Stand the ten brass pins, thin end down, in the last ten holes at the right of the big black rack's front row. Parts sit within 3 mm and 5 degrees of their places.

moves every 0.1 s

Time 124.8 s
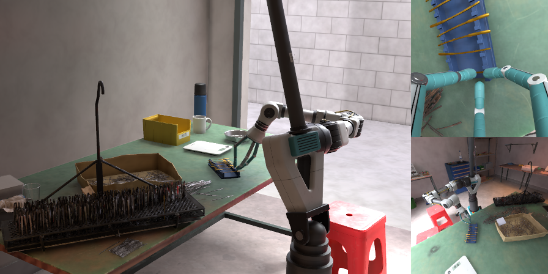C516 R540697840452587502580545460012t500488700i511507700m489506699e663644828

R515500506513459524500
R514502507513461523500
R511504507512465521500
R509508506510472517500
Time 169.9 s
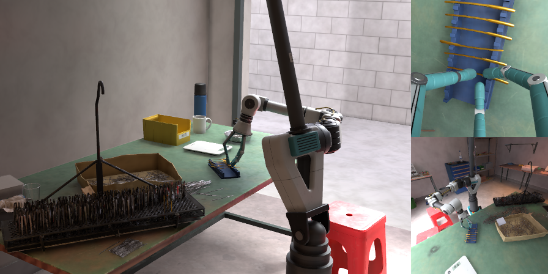C516 R533697854468595496595532496013t500488699i511506700m489507699e642643837

R520500503499484528500
R519501504500484528500m501500500
R518501504500485527500
R516503505500486525500
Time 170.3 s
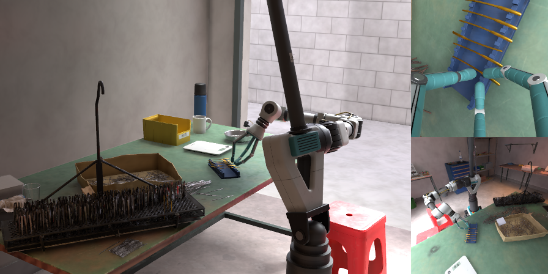C516 R538697855442580486580559512012t500488699i511506700m489507699e661646829

R513507504500489520500
R509510503500492515500
R505512501
R502512500
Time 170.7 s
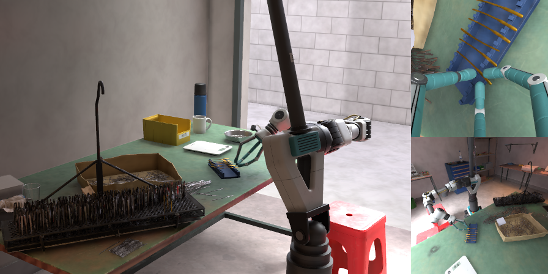C516 R541699856430568479565573519012t500488699i511506700m489507699e668647824

R500509499
hold
R500502498
hold
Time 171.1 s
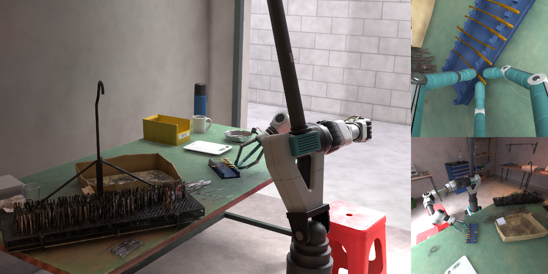C516 R541702856429567479564574519012t500488699i511506700m489507699e669648824

hold
hold
R499498498
R498498498t500502500i497499500m501499500
Rt500504500i495498500m503497500
